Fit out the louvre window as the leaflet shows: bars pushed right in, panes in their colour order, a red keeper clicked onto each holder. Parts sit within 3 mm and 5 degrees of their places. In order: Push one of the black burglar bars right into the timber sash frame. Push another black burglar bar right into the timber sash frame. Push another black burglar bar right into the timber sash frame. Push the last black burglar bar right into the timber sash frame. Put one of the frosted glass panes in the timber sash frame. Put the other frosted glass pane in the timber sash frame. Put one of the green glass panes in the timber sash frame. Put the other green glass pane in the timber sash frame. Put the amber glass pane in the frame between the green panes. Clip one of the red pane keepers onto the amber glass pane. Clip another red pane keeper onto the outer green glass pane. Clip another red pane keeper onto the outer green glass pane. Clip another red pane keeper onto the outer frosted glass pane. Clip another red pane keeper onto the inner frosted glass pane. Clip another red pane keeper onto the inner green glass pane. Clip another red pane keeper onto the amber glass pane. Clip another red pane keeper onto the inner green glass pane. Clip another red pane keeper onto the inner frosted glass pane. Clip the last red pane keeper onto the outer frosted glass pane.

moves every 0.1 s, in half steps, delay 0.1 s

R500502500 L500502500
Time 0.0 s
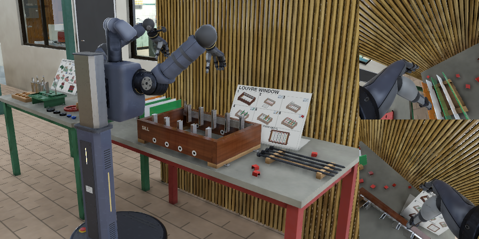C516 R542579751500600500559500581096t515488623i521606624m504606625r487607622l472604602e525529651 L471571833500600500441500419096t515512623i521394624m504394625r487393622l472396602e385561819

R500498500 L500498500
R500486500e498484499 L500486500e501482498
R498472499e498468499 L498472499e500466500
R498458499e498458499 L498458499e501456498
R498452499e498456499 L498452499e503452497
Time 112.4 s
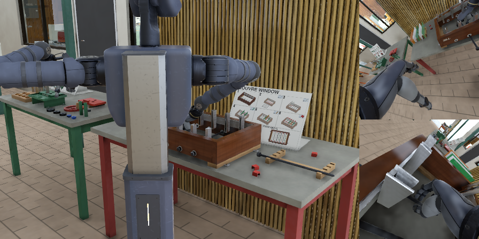C516 R501660705500600500427500569017t515531625i524562625m507563626r490540566l479538558e573567651 L369588656500600500467500406096t515512623i521394624m504394625r487393622l472396602e338553559

R482504481
Rl500500501
R498502499
Rt500505500i500496500m500495500
Rt500506500i500495500m500494500
Ri500495500m500494500
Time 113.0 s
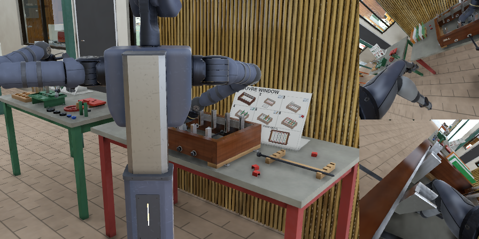C516 R497660701500600500427500569015t515532625i524562625m507562626r490540566l478539560e573570650 L369588656500600500467500406096t515512623i521394624m504394625r487393622l472396602e338554559

Rt500505500i499495500m500494500
Rt500500499i499495500m500499499
Rt501506498i499498499m499497498
Rt502514495i499496497m499494496r500501498l501500498
Rt502521493i498493497m499491496r500500497
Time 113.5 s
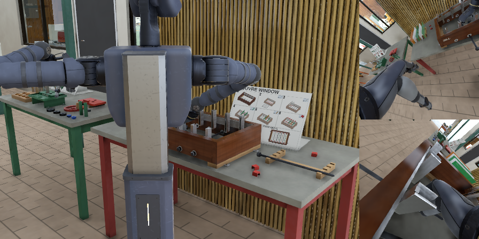C516 R497660701500600500427500569007t515534625i524556626m507557626r490540566l478539560e573570650 L369588656500600500467500406096t515512623i521394624m504394625r487393622l472396602e338554559

R505502504t502522492i498491497m499490496r500500497l501500497
R519502520r500500497l501500497
R536502536t502519493i499490496m499489495r500500497
R546502548r500500497l500500498
R548500553r500500497l500500498e498488504
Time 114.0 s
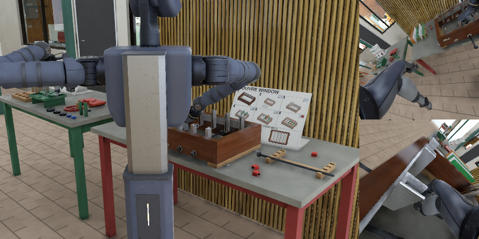C516 R501660705500600500427500569004t515537624i523557625m506556626r490540562l480539556e573567651 L369588656500600500467500406096t515512623i521394624m504394625r487393622l472396602e338554559

R550498554e507510494
R551502548m500490495r500501497l500501498
R541502541
R531502532
R524500524r499501499l500501499
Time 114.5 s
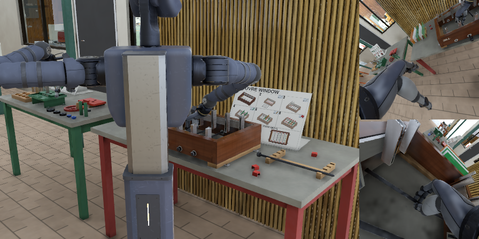C516 R514660718500600500427500569004t515537624i524556625m506556626r491541558l479540553e574570650 L369588656500600500467500406096t515512623i521394624m504394625r487393622l472396602e338554559

R518500519
R517500516
R515500516t501520492r500501499l500501499
R515502516
R513502515
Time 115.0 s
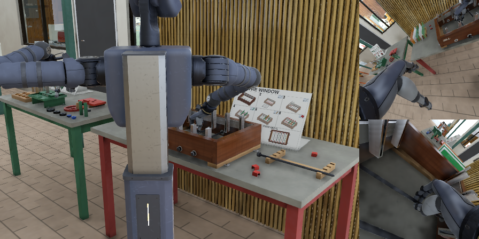C516 R519659724500600500427500569004t515537624i524556625m506556626r490542557l478541552e573574649 L369588656500600500467500406096t515512623i521394624m504394625r487393622l472396602e338554559

R508500510
hold
hold
hold
Rt500515494i498493497m500492496r500501500
Rt500505498i499498499m500497499
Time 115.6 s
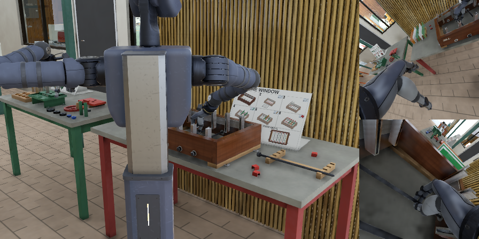C516 R520660726500600500427500569005t515536624i524556625m506556626r490543556l478542551e573576649 L369588656500600500467500406096t515512623i521394624m504394625r487393622l472396602e338554559

Rt500499500i500501500m500501500r500499500
Rt500498500i500502500m499502500r500499500
Rt499497500i500503500m500503500
Rt500496500i500504500m500504500
Rt500495500i500506500m500506500r500500503l500498504
Ri500504500r500499503l500499503
